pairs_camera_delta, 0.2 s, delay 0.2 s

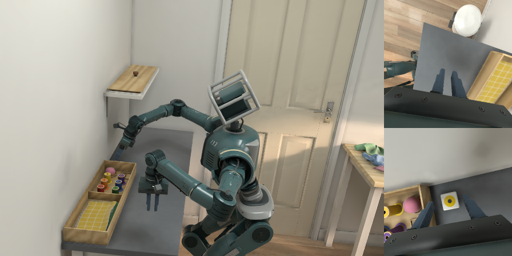R -390 140 2026, -50 80 33, 5 -36 93, 69. L -154 307 1483, -9 93 36, -100 -7 -6, 17. Base. Camera 1752, 9 -93 -36

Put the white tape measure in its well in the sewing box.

R: position x=-2 y=+17 z=+7
